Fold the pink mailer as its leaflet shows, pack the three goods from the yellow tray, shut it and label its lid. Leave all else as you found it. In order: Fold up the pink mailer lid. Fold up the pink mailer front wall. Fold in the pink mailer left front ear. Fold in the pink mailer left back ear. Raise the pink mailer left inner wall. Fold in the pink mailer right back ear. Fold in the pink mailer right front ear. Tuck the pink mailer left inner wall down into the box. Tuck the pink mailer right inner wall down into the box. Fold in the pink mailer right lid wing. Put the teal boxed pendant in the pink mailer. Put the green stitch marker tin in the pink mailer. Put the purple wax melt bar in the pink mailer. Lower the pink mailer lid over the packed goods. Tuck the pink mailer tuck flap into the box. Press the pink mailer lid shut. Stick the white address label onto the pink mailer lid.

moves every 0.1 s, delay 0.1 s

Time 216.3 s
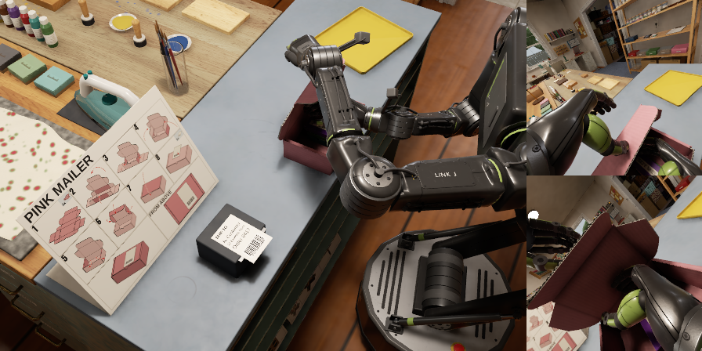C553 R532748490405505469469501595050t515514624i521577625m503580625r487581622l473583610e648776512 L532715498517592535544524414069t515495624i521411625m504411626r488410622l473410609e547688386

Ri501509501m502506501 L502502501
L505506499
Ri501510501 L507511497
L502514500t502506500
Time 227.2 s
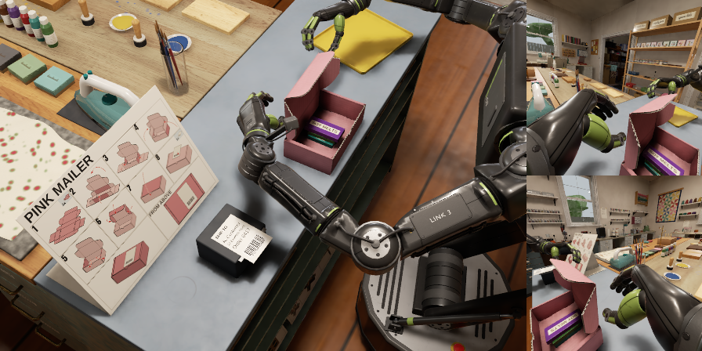C553 R538728532474566429406466503040t515520624i521574625m504575625r487575622l473576610e645730576 L508728475546559566555539427039t515480624i521426626m504426625r488426622l473423609e554720373

R497498496496500504500
R499499498498500502500
hold
R501499499
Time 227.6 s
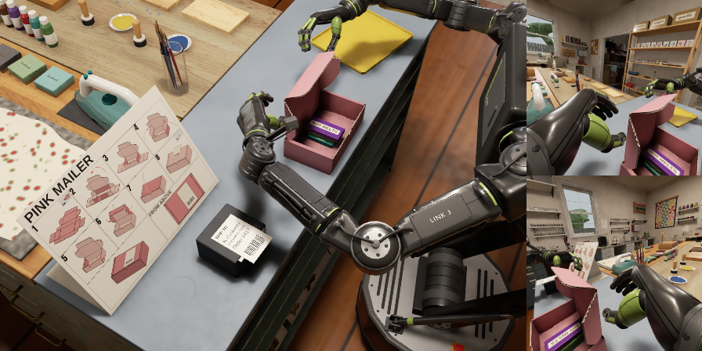C553 R536728531471559425408461505040t515520624i521574625m504575625r487575622l473576610e644734574 L508728475546559566555539427039t515480624i521426626m504426625r488426622l473423609e554720373

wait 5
L501499498
hold
hold
hold
R508499487500500504500 L513499500503502502500
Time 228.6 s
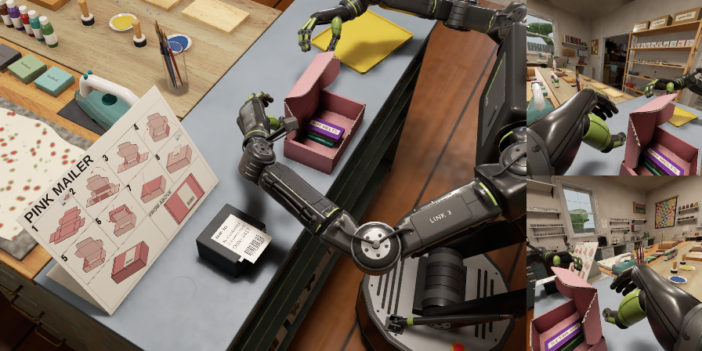C553 R536728531471559425408461505040t515520624i521574625m504574625r487575622l473576610e644734574 L508728474546559566555539427039t515480624i521426626m504426625r488426622l473423609e554720373

R515499476500500507500 L523500501505503504500e507508489
R512501477500500505500 L522502503
R504502484 L514503505
R498504488500500501500 L509504508501501500500
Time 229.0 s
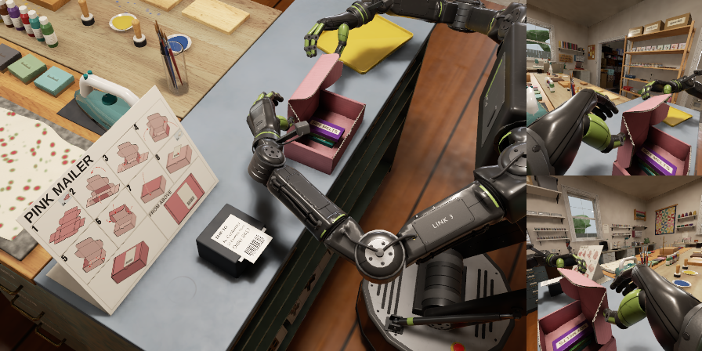C553 R540728523467558425411455505040t514519624i521574625m504574625r487575622l473576610e648736574 L516729475545558568552545427039t515480624i521426626m504426625r488426622l473423609e556723370

R498505489500499502500t501500501 L507505508502501501500
R503505491500498505500 L509505502505502503500
R509504492500497509500t501501500r500499500 L512504496507503505500m500501500l500501500
R512503493500497510500m500499500 L512503494508503506500
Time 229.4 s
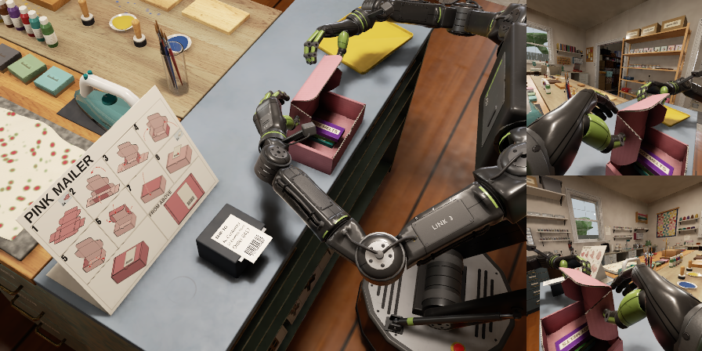C553 R540731519465556425413451504041t515519625i521574625m504575625r487575622l473576610e649740571 L519731477545556570549550428040t515480624i521426626m504426625r488426622l473423609e558727370

R512504492500496510500t501502500m499500500r500497500l500497500 L512504494509504506500t500499500i500502500m500500501
R512508491500494512500t501506500i500498500m500499500r500495500l500494500 L513508494510506506500i500501499m500501500
R514511491499492514500t501508499i500496500m500499500 L514511493511508507500i500501500e512528509
R514513492500489514500t500499500i500499500r500502500l500502500 L511510494510509506500t501499501m500501500
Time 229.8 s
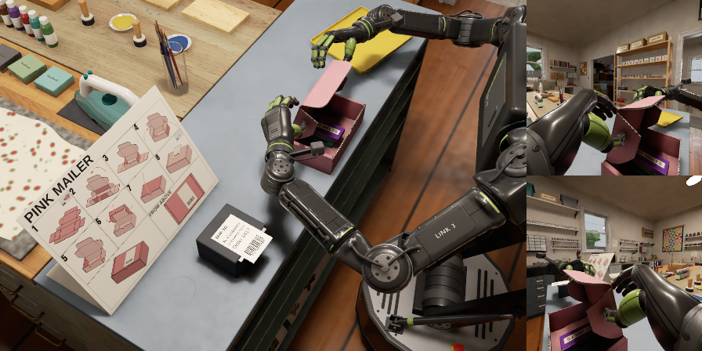C553 R544733517462551423421439498038t515521624i521573625m504574625r487572622l473574610e652747567 L523733475545551573540562432038t514480624i521427625m504426626r488426622l473424609e561733369

R512514493501488513500r500503500 L508509496506509504500t501500501i500499500m500499500
R510514493502488512500t500495501 L506507498504509503500m500499500
R510513493502489510500t500497501 L506506499504510504500e499508519
R509513494503490508500 L508508499503511505500e498507520
